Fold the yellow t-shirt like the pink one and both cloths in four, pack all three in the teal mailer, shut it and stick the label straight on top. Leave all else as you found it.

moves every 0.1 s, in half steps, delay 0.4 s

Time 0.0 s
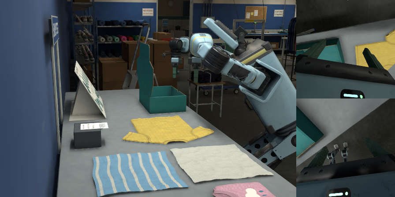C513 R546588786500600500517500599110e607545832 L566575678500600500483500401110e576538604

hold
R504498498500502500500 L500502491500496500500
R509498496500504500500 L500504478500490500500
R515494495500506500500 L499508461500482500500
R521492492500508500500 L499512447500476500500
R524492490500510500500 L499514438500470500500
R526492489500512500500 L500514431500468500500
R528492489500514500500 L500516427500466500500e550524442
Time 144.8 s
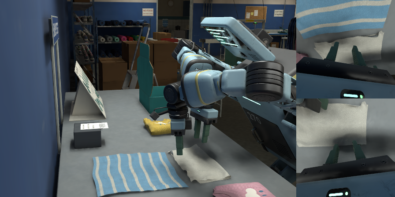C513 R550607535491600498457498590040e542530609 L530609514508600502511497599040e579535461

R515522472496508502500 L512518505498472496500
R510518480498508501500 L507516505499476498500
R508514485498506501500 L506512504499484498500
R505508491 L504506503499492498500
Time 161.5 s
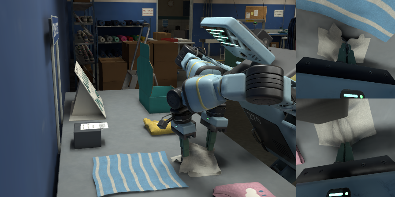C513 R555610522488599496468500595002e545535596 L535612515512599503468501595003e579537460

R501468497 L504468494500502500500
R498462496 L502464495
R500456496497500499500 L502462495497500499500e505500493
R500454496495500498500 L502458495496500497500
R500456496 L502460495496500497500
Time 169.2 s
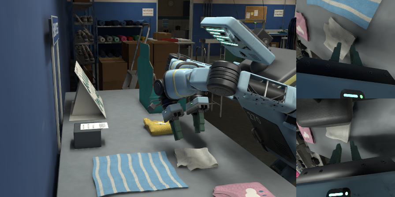C513 R551602549505587451467548581026e536549653 L532606541525587458479548585026e562541505

R502468490515502504500 L501468493516498505500
R502474490511502504500 L503474492511498504500
R501480493508502503500 L501482493508498503500
R500490496 L501490497
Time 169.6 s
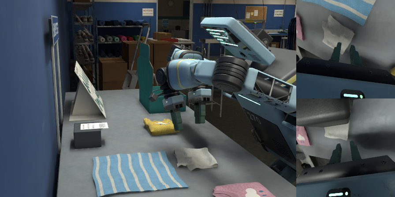C513 R551593549499594466467532589026e537537645 L531597541521594473475532591026e565536497

hold
hold
hold
hold
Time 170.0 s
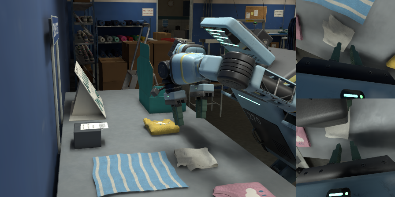C513 R551588548497596473467524591026e539532638 L532592540518596481473524593026e568532490

B502504500
B506510500
B511516500
B516522500
B520527500
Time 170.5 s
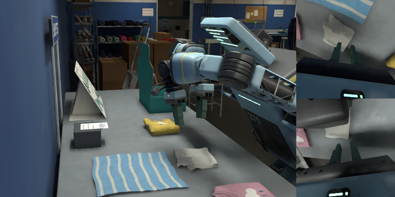C513 R551588547497596473467524591026e539531638 L532592540518596481473524593026e568532490

B522531500
B523533500
R502500499 B524534500
B524534500
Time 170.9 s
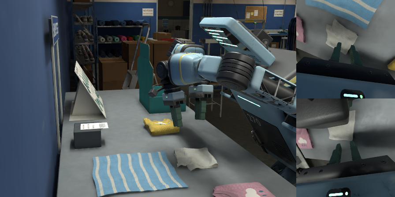C513 R549588541497596473467524591026e536531631 L529592533518596480473524593026e565532483

B522532500
B520529500
B517524500
B514519500
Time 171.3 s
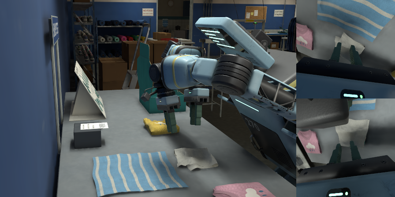C513 R542588524497596473467524591026e530531615 L522592517518596481473524593026e559532467

B510513500
B505507500
hold
hold
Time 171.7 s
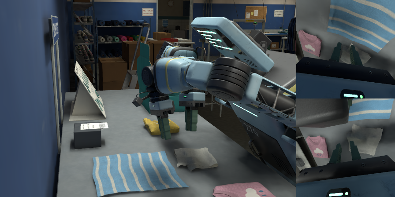C513 R536588509497596473467524591026e524531600 L516592502519596481473524593026e553532452

hold
hold
hold
hold
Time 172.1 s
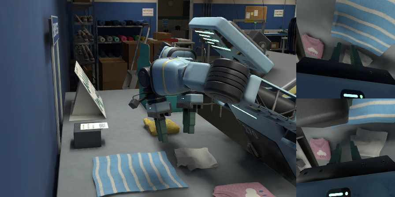C513 R534588505497596473467524591026e522531596 L514592498519596481473524593026e551532448

hold
R493500508503494501518 L497500495503506501518
R484502517504488500500 L493500486504514500500
R474504524507482501500 L489502478505520502500
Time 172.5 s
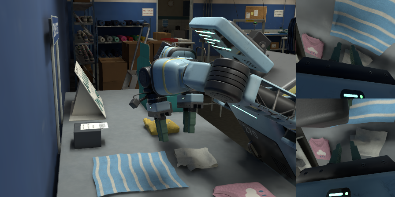C513 R534588506497596473467524591026e522531596 L515592498519596481473524593026e551532448

R470504530508478503500 L487502478508526503500
R466504535510474502500 L485502474509530505500
R462506536512472503500 L486504471509532505500
R459508535512472503500 L486504471510534502500
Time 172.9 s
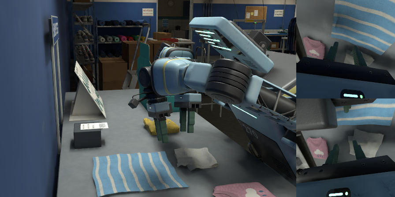C513 R532588508498597475462522590044e522532598 L514592496517597481479522595044e551532447

R459508534511470504500 L484506472510534502500
R460508533512470503500e499506507 L483506475511534504500
R461508530512472503500 L484506477511534504500
R461508526511472504500 L487506478511534504500
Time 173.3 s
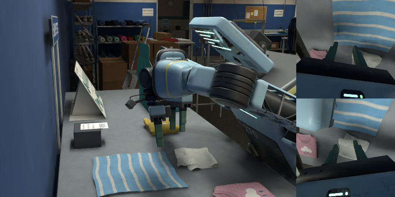C513 R524589516500599483444514582044e520536602 L511593490510598485501515599044e552534440

R460510524511470504500 L488506479511532504500
R463510520511470504500 L487506482511532504500
R463512516511470504500 L486508485510534502500
R462512514505468502500 L486508485507534501500
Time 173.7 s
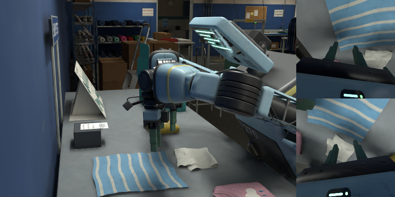C513 R516591523501600492427507568044e520539604 L507594485504600491526507596044e554537432

R463512511503468501500 L486508485505534502500
R463514511500470500500 L487510486503536501500
R464514509500468500500e498510505 L488510488500536500500
R464516509500468500500 L488512488500534500500
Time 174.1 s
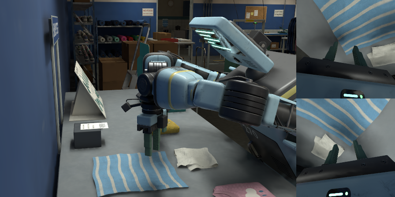C513 R507593527500600500413500550044e519541604 L504595481501600498549501587044e555541426

R466516508501468502500 L489514487500534500500
R465518506500468500500 L489516487500536500500e497508499
R464518504498468501500 L489516487500536500500
R464520504498468501500 L488518490500536500500
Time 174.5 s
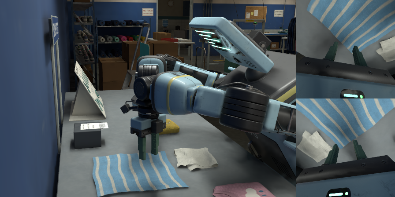C513 R499596529501600500404501528044e518545604 L501597478500600500571500571044e555544424

R466520503500470500500 L489518492500534500500
R469520500500472500500 L490518494500532500500
R472518498501474502500 L491516495500528500500
R479514497501478502500 L494514496500522500500
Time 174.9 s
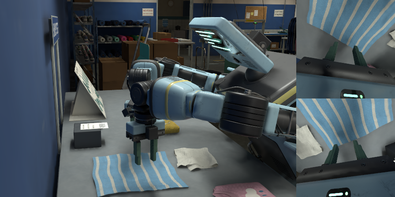C513 R492600531500600500400500504044e517549604 L499601475500600500587500549044e555546423

R485510496500484500500 L495510498500518500500
R492506497
Re503492501
hold
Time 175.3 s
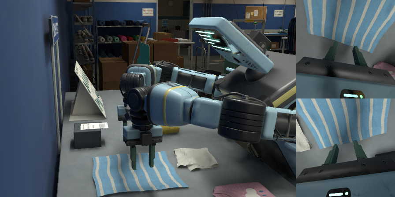C513 R485605531500600500401500483044e516552602 L497605474500600500596500528044e554550423

hold
R500498500
hold
L500502500
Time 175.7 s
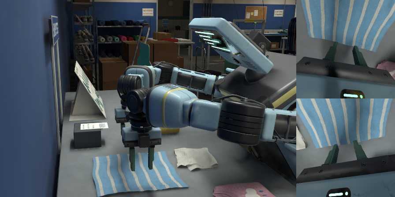C513 R484606531500600500402500478044e515553601 L496606474500600500597500522044e554551423

hold
hold
hold
R498520501 L501520502
R497542499 L502540504
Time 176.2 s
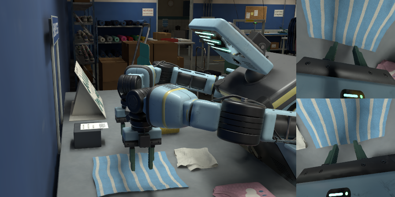C513 R484605530500600500402500478044e515552601 L496606474500600500597500522044e554551423

R497552499498498501500 L502548504499502498500
R497548499 L502546504
R496548502 L502546504
R496544500 L502544504
R497528499 L501528502
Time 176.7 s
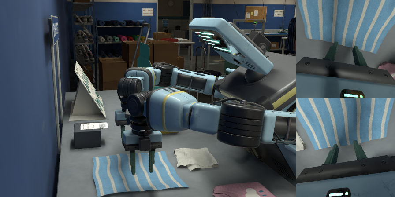C513 R483610530500600500402501478044e515555601 L497610475500600500597500522044e553553423

Re500494496
hold
hold
hold
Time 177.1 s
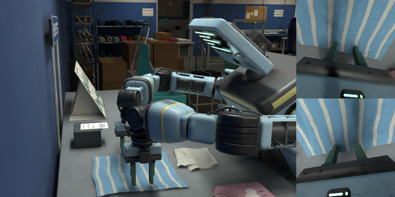C513 R483620531500600500403500477044e514560601 L497620475500600500598500522044e552558423

hold
R500500500 L500500500
R500504500 L500502500
R500506500 L500506500
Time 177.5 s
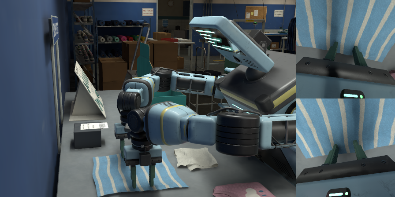C513 R483622530500600500403500477044e514560601 L497621475500600500598500522044e552558423

R500508500 L500508500
R500508500 L500508500
R500508500 L500508500
hold
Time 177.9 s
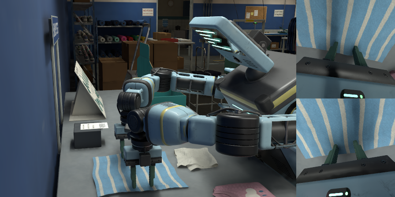C513 R482622530500600499403500477044e514560601 L497621475500600500598500522044e552558423

hold
hold
hold
hold
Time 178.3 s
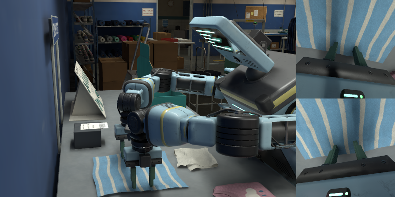C513 R482622530499600500403499477044e514560601 L497622475500600500598500522044e552559423

hold
R500508500500500500490 L500508500500500500490
R500508500500500500490 L500508500500500500490
R500510500500500500492 L500508500500500500490
hold
R500508500
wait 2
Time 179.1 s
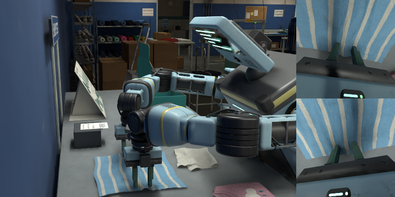C513 R483622530499600500403499477034e514560601 L497622475500600500598500522029e552559423

hold
R498508501499500498490 L499508498500500500490
hold
R498510501500500500497 L500508500500500500497
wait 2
